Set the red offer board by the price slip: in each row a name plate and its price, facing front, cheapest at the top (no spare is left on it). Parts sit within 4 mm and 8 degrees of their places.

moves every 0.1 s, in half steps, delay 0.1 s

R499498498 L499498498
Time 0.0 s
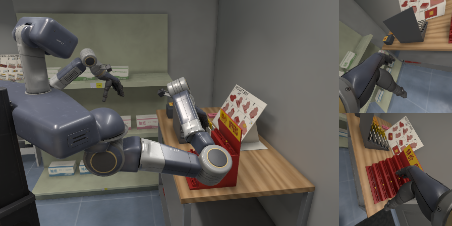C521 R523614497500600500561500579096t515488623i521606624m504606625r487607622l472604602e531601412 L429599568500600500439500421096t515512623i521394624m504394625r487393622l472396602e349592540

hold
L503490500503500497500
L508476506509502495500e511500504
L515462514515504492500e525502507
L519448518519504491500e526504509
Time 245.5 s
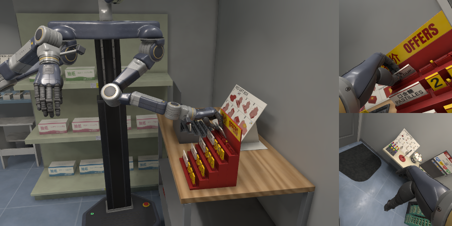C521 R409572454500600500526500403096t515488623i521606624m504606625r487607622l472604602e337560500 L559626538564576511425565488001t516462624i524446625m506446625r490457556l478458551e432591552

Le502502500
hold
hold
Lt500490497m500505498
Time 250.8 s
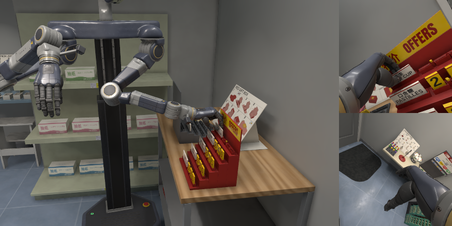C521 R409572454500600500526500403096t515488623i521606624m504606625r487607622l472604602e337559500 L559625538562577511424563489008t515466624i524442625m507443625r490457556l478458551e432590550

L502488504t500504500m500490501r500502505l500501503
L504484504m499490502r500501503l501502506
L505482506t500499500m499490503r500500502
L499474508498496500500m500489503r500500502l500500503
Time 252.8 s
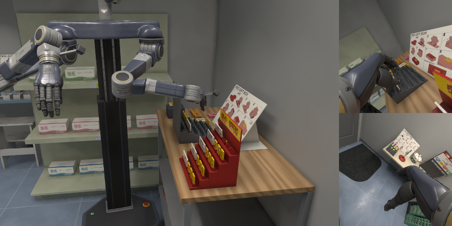C521 R409572454500600500526500403096t515488623i521606624m504606625r487607622l472604602e337559500 L544613573523587544495546411020t515471624i524436625m506435625r490460566l479461559e453571523

L499518570488446499500e602494478
L497518573488446499500e607496486
L497520573488448499500e612494496
L495520575490448501500e617496507
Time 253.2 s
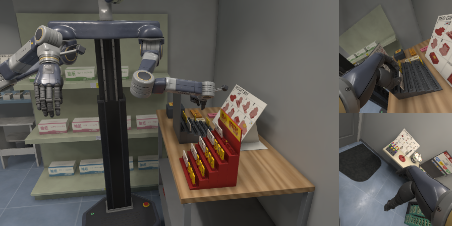C521 R409572454500600500526500403096t515488623i521606624m504606625r487607622l472604602e337560500 L543617588505591541532538413020t515471624i524436625m506435625r490460566l479461559e475569518

L493520575490448501500e618498519
L489520575490446499500e615500529
L487522576490446497500e614500542
L485522574492448499500e609500552
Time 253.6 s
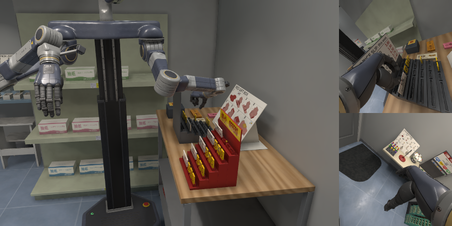C521 R409572454500600500526500403096t515488623i521606624m504606625r487607622l472604602e337560500 L540622606489594532568531433020t515471624i524436625m506435625r490460566l479461559e507569525

L481524572492448499500e606500564
L476526570490446499500e599502575
L472528569490446497500e592502586
L468530569492448497500e583504595
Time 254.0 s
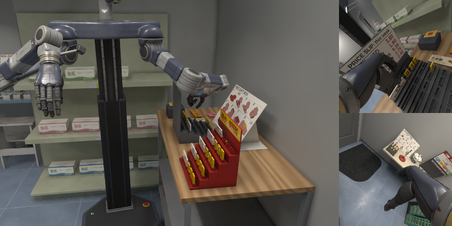C521 R409572454500600500526500403096t515488623i521606624m504606625r487607622l472604602e337559500 L536628621479596518589526463020t515471624i524436625m506435625r490460566l479461559e529569541

L464532566492448497500e572506600
L463532560492450499500e557506599
L465532551492456499500e545506596
L470530541494466497500
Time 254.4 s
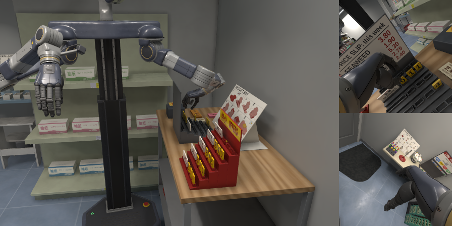C521 R409572454500600500526500403096t515488623i521606624m504606625r487607622l472604602e337560500 L528635633476597503597524498020t515471624i524436625m506435625r490460566l479461559e543570563

L477526530496474496500
L488524519498486498500
L495520509500494500500
L496512502
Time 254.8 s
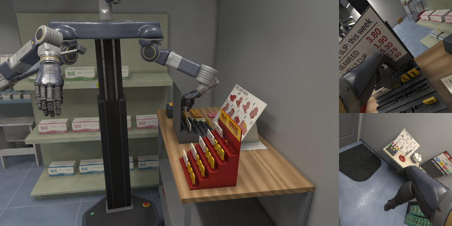C521 R409572454500600500526500403096t515488623i521606624m504606625r487607622l472604602e337560500 L525641639478597497596523513020t515471624i524436625m506435625r490460566l479461559e545572572

hold
L498500502
hold
hold
hold
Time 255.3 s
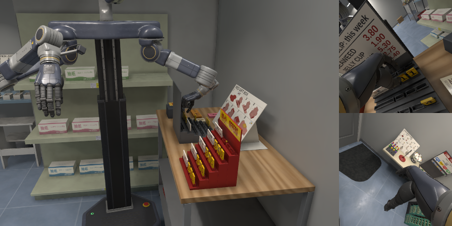C521 R409572454500600500526500403096t515488623i521606624m504606625r487607622l472604602e337560500 L524642639477597497596523514020t515471624i524436625m506435625r490460566l479461559e545573573

hold
L496500500
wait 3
L498502500500500498500i499501500
L498506502t500496499i499503499m500502499r500500499l500500499
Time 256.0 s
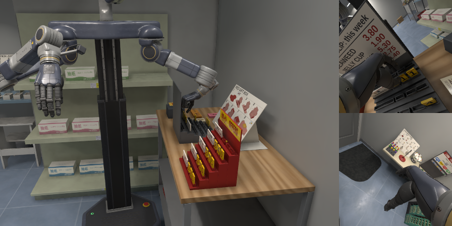C521 R409572454500600500526500403096t515488623i521606624m504606625r487607622l472604602e337560500 L524642639477597497596523514020t515471624i524436625m506435625r490460566l479461559e544573573

L498512502t500498500i500503500m500503500r501500500l500501500
L498518502i500501500m500501500r501500500
L498524502t501495499i500502499m500502499r500500499l500500499
L498524500t500501500i500501500m501500500r499500500l500499500e499506508
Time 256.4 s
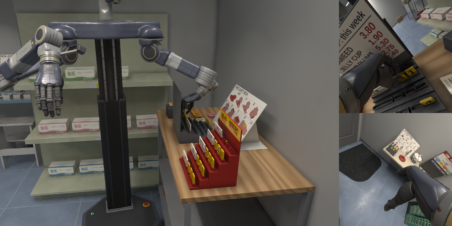C521 R409572454500600500526500403096t515488623i521606624m504606625r487607622l472604602e337560500 L524646639478598497597522514015t515468624i524439625m506438625r491460566l479461559e544575574

L498516500t500497500i500502500m500502500r499500500
Lt500494498i499503499m500503499r500499498l501499498
Lt500501500i500499500m499500500r500500501l501500501
Lt500498500i500501500m500501500r501500500l500501500
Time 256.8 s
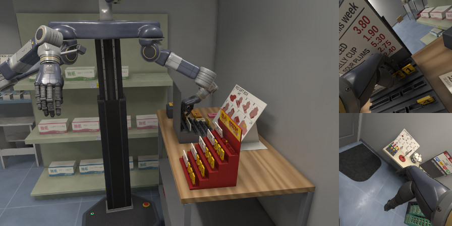C521 R409572454500600500526500403096t515488623i521606624m504606625r487607622l472604602e337559500 L524649639478597497596522514009t515465623i523441625m506440624r490460565l479460558e544575574

Lt500503501i500498501m500499501r500500502l500501501
Lt500497500i500501500m500501500r500500499l500500499
Lt500503501i500499501m500499501r500500501l500500501
hold
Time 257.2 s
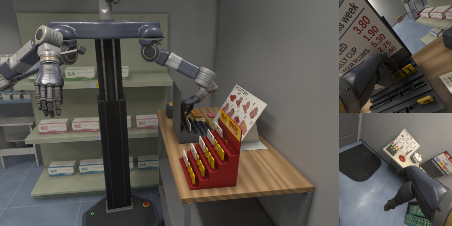C521 R409572454500600500526500403096t515488623i521606624m504606625r487607622l472604602e337559500 L524649639478598497596522514010t515465623i523440625m506440625r490460566l479461559e544575574

Lt500499501i500503500m500503500
Lt500496501i500506500m500505500
Lt500495500i500506500m500505500
Lt500494500i500506500m500505500
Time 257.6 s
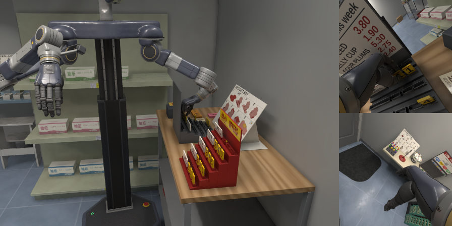C521 R409572454500600500526500403096t515488623i521606624m504606625r487607622l472604602e337559500 L524649639478598497596522514007t515464625i523443626m506442625r490460566l478461560e544575574

Lt500499500i500505500m500505500
Lt500497499i500503499m500501499
L498498502t501492497i499504498m500502498r500500499l500500499
L500482502498502500500t501486495i498505497m500503497r500500497l501500497
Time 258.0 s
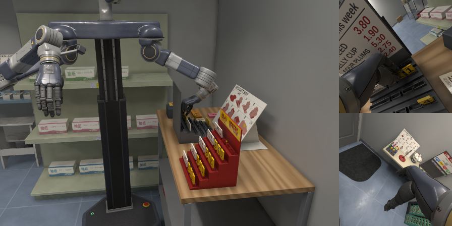C521 R409572454500600500526500403096t515488623i521606624m504606625r487607622l472604602e337559500 L524648639478598497596522514002t515464625i524447627m506446626r490460566l478461560e544575574

L502462498500506500500t502484495i499504498m500504498
L507446491502518500500i499503498r500500497l501499497
L514438483502532502500t503486495i500502498r500500497l501500497e490476433
L521436470502542502500i500502498l500500498e478474414
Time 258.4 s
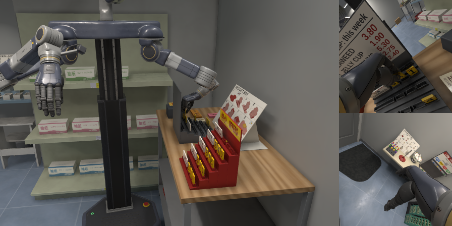C521 R409572454500600500526500403096t515488623i521606624m504606625r487607622l472604602e337560500 L526640638478598500597522505000t514463625i523449626m507446625r491460563l479460556e543571565

L524440458502550502500i500502498r499500497l500500498e458480397
L525448441504554504500e437486387
L525456427506554503500i499502498r500499497l500499498e419488385
L524466415508554501500e401490391
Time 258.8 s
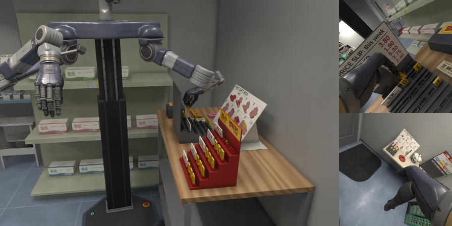C521 R409572454500600500526500403096t515488623i521606624m504606625r487607622l472604602e337559500 L531628629478597509593524473000t514463625i524449626m507446625r490460560l479460554e535568548

L523472405508554501500e386490400
L523478397506554503500i499502498r500499498l500499499e378492415
L520482394506554503500e373494431
L516486396508554501500e371494448
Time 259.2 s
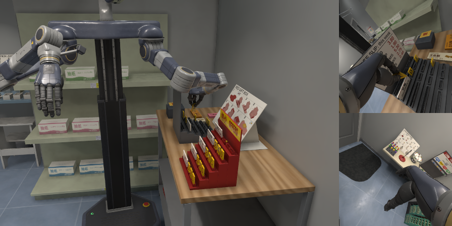C521 R409572454500600500526500403096t515488623i521606624m504606625r487607622l472604602e337559500 L537622609483596523575527439000t514463625i523449626m507446625r490459557l479459552e511566526

L514488396506554499500t503486496i500502498r499499499l500499499e372496464
L510490397506554501500e377494477
L505490399506554501500e385498491
L501490403506554499500e388502502
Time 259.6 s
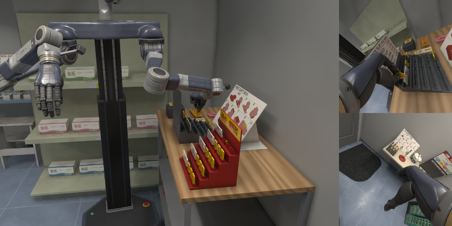C521 R409572454500600500526500403096t515488623i521606624m504606625r487607622l472604602e337559500 L540619586494594533544532416000t514463625i523449626m507446625r490458556l478458551e483565517

L497490406508554499500e395504512
L492490408508554499500e401498517
L488490411506554499500e408502525
L486488413506554499500e414502530
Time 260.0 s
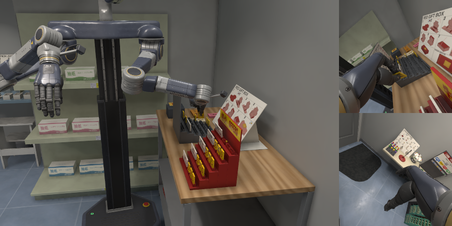C521 R409572454500600500526500403096t515488623i521606624m504606625r487607622l472604602e337559500 L540617565510592538507538408000t514463625i524449626m507446625r490458556l478458551e459565519

L486486415508554499500e421502533
L484488417508554499500t504486495i499502498m499505498r500499500e429504537
L485488421508554497500e435508540
L489488425508554495500e442510542
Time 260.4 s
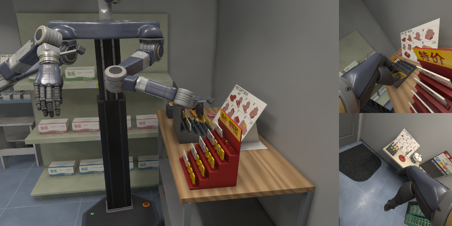C521 R409572454500600500526500403096t515488623i521606624m504606625r487607622l472604602e337559500 L537614545526590536470543415000t515463625i523449626m507446625r490457556l478458551e442566527

L493490428508554497500e452514541
L502492434508554497500e463518538
L512498439510554495500e471522535
L527504449511552493500e483530530
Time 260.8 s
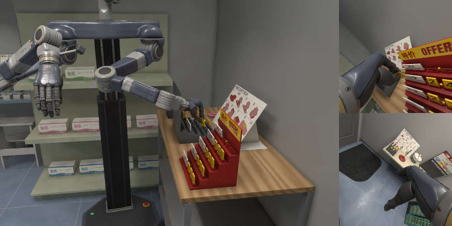C521 R409572454500600500526500403096t515488623i521606624m504606625r487607622l472604602e337559500 L536612528541587528440549437000t515463625i523449626m506446625r490457556l478458551e430568536

L541512462511552491500e494538527
L556520475513548489500e508548521
L565526484513544489500
L562528494511536491500
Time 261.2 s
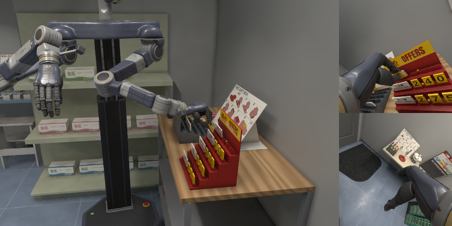C521 R409572454500600500526500403096t515488623i521606624m504606625r487607622l472604602e337560500 L545614518556581517425558469000t515463625i523449626m506446625r490457556l478458551e429576541

L548528502507526493500
L528526503504514496500
L513522505
L504514504
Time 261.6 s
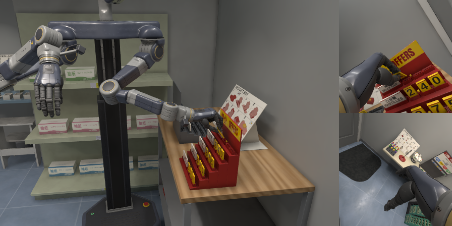C521 R409572454500600500526500403096t515488623i521606624m504606625r487607622l472604602e337560500 L555620516563577511424564489000t515463625i523449626m506446625r490457556l478458551e433586544

L502506504498500498500
hold
L500500504500500500500
hold
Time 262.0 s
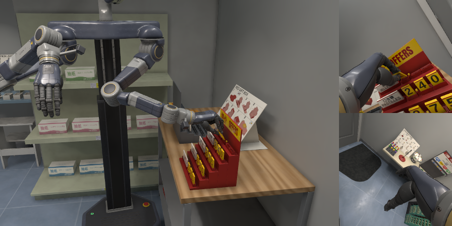C521 R409572454500600500526500403096t515488623i521606624m504606625r487607622l472604602e337560500 L556622516564577510424564488000t515463625i523449626m506446625r490457556l478458551e434588546

L500498502
L502498502498498500500
L504502504494488499500e511498489
L507508505490478497500
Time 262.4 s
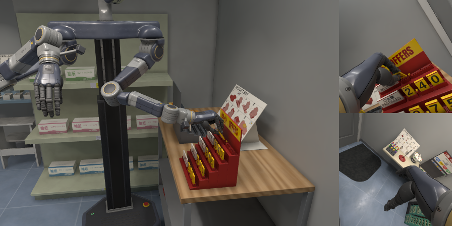C521 R409572454500600500526500403096t515488623i521606624m504606625r487607622l472604602e337560500 L556622517563577510424564486000t515463625i523449626m506446625r490457556l478458551e434588545

L507514505492482499500
L506516503
L504512504
L504508504
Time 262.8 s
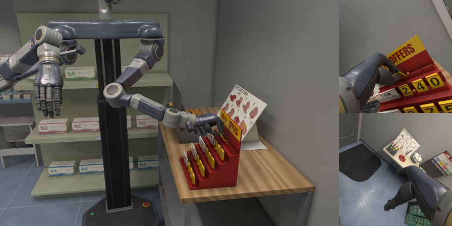C521 R409572454500600500526500403096t515488623i521606624m504606625r487607622l472604602e337559500 L557625517563577513427564476000t515463625i523449626m506446625r490457556l478458551e438589544

L509504505
L513500505
L518500504
L523502506e515498487
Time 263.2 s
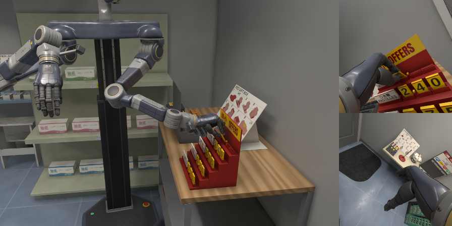C521 R409572454500600500526500403096t515488623i521606624m504606625r487607622l472604602e337559500 L558625517563577513427564476001t515463625i523449626m506446625r490457556l478458551e439590543

L523504506
L519506506
L515506507
hold
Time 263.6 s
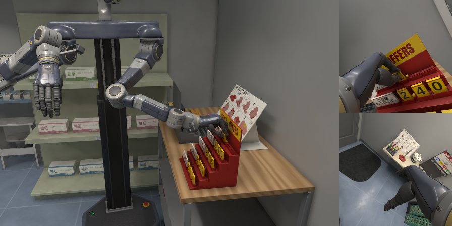C521 R409572454500600500526500403096t515488623i521606624m504606625r487607622l472604602e337559500 L562625518562577513426563476003t514464625i524446627m506446625r490457556l478458551e442589541

L507504505
Lt506485495i499506497
hold
hold
Lt503492498i499502499m500503498
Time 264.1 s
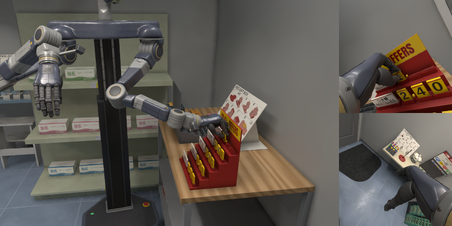C521 R409572454500600500526500403096t515488623i521606624m504606625r487607622l472604602e337559500 L562625518562577513426563476003t515464625i524446627m506445625r490457556l478458551e442589541

L505502506t499500500i500499500m500500501
L504502504t500501500i500498500m500498500
L502500504t500502500i500495501m500497500
Lt501503499i500493501m500496499
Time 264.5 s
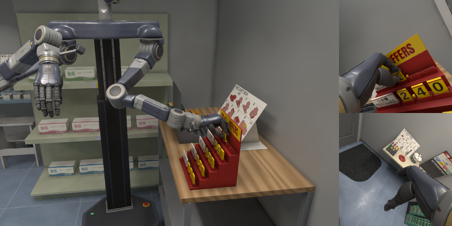C521 R409572454500600500526500403096t515488623i521606624m504606625r487607622l472604602e337559500 L562625518562577513427564476006t514466625i524446627m506445626r490457556l478458551e442589541

L500498504t501507500i499488500m500493500r500501502l500501501
L500494502t501508499i500490497m500492500r500500504l501502505
L500488502t500503500i500491499m500491501r500501505l500501503
L502484504t500498500i501498499m500491501r500501503l501501505
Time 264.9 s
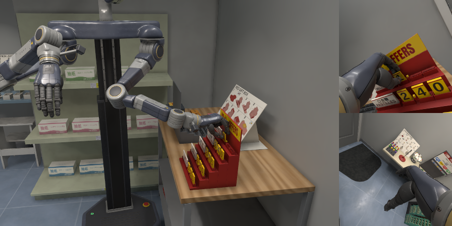C521 R409572454500600500526500403096t515488623i521606624m504606625r487607622l472604602e337559500 L561625518563577513427564476020t515474624i523436626m506440624r490457559l478460554e441589541

L502482504r500503504l501501504
L499474506498498500500m500492502
L493466509496492500500i500501500r500501503l500500502e491476487
L481462516494482501500m501494502r500500502e488468483
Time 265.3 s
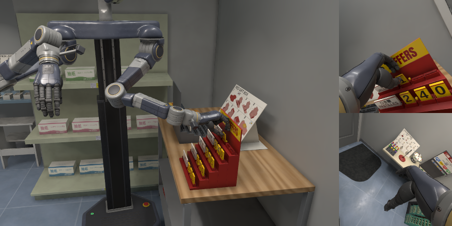C521 R409572454500600500526500403096t515488623i521606624m504606625r487607622l472604602e337559500 L561621518563577513427564476020t515471624i524435626m506437624r490460563l479461558e440588541

L472462523488472499500l500500501e486468483
L467464531484464499500m500503500r500500501
L466468541482458500500m500505500
L469480555482452500500m500504499
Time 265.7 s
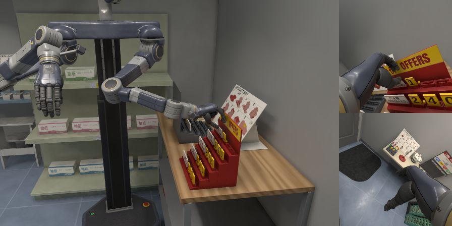C521 R409572454500600500526500403096t515488623i521606624m504606625r487607622l472604602e337560500 L554612524559578520436560453021t515471624i524436626m506433626r490460565l478461559e436580537

L474492567482450500500e508476479
L481506576482450498500e514480479
L488518585482450498500e522488478
L495528593480450500500e530496477
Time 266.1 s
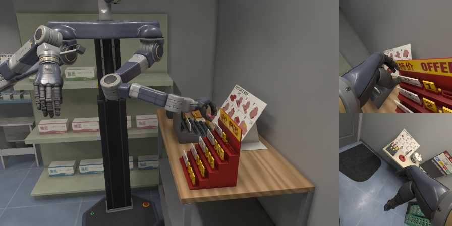C521 R409572454500600500526500403096t515488623i521606624m504606625r487607622l472604602e337559500 L549611536552581528456553428020t515471624i524436626m507436625r490460566l479461559e438576534

L499530597480452500500e542496472
L505530600482452500500e551496469
L509530600482450500500e565498468
L513530601482450500500e577498467
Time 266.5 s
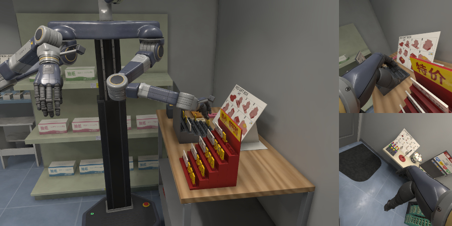C521 R409572454500600500526500403096t515488623i521606624m504606625r487607622l472604602e337560500 L548618557542585533486542410020t515471624i524436626m507436625r490460566l479461559e446575528

L515530601484452499500e590498470
L517528601484450497500e598498473
L517528601482450498500e613500481
L517528601480452498500e622498491
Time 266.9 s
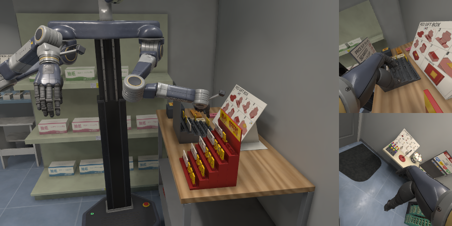C521 R409572454500600500526500403096t515488623i521606624m504606625r487607622l472604602e337560500 L551625581528589535527528408020t515471624i524436626m507436625r490460566l479461559e471575521

L519528601482452498500e629496502
L517530601482452498500e636496517
L517530599482452498500e638494533
L515530597482452496500e635492550
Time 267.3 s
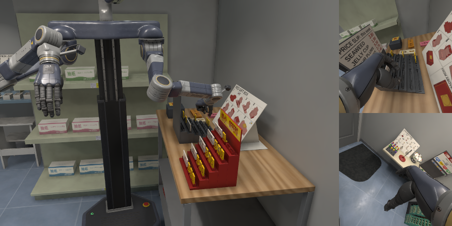C521 R409572454500600500526500403096t515488623i521606624m504606625r487607622l472604602e337560500 L554631600518593531555516418020t515471624i524436626m507436625r490460566l479461559e493574522

L513530595482452496500e631492566
L512528591482452498500e624492581
L512528589482450498500e615490596
L510528585482450496500e603490609
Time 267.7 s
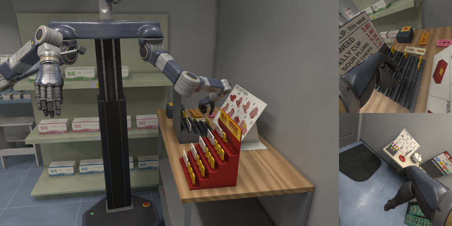C521 R409572454500600500526500403096t515488623i521606624m504606625r487607622l472604602e337560500 L557638620510597523582505442020t515471624i524436626m507436625r490460566l479461559e522573536

L510528583482452496500e587488618
L510530583482452496500e572488628
L508530582482452496500e557490637
L505528574483454494500e538492631
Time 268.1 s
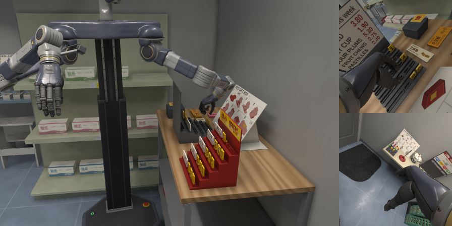C521 R409572454500600500526500403096t515488623i521606624m504606625r487607622l472604602e337560500 L560646640506599510598497481020t515471624i524436626m507436625r490460566l479461559e545570571

L504526566485460493500e519496621
L503526552489468493500e507498602
L500524538491476495500
L500522522496486496500
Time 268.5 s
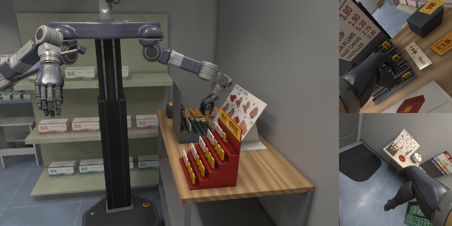C521 R409572454500600500526500403096t515488623i521606624m504606625r487607622l472604602e337559500 L562652652508600502599492510020t515471624i524436626m507436625r490460566l479461559e548569594

L499518510498494498500
L498512504
hold
hold
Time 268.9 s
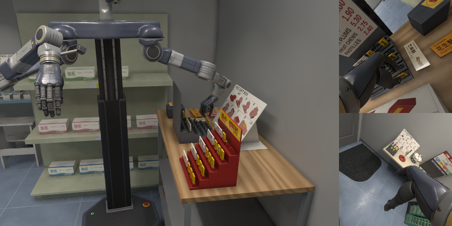C521 R409572454500600500526500403096t515488623i521606624m504606625r487607622l472604602e337559500 L562655654508600501599492514020t515471624i524436626m507436625r490460566l479461559e547571598

hold
L498504502500500498500t500498500i500502500
L498508504t501494499i499504499m500502500r500499499l500500499
L498514502t500499500i500502500m499500500r500499501l501500500
L498518502t500496499i500503499m500503499r500499500
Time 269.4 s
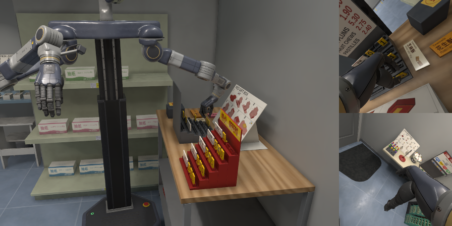C521 R409572454500600500526500403096t515488623i521606624m504606625r487607622l472604602e337559500 L562656654509600501599491514017t515469624i524438625m507436625r490460565l478461559e546571598

L498524502t500500501i500501500m500503500r500500501l500500501
L498526500t500498500m500501500
L498516500t500494498i500503499m500502499r500500498l500500498
Lt500501500i500499500m500501500r500501500l501500500
